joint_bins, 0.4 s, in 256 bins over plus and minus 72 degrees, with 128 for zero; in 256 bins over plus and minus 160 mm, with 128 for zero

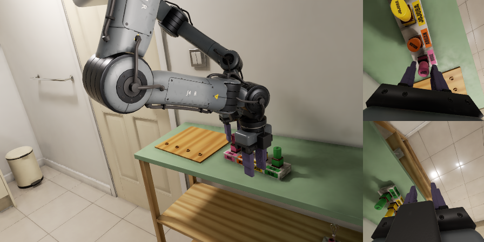R joints -32 -1 -11 106 23 -74 73, 221 -200 122, 0 0 -100, -100 -7 0, 38. L joints 49 11 -104 68 -52 -28 -147, 357 47 89, 0 -1 -100, -95 33 0, 38. Torso joints 757. Base. Camera -231 -683 538, 42 83 -36, 86 -50 -14

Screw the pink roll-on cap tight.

128 128 128 128 128 128 128 102 113 131 155 127 123 111 189 103 128 128 128 128
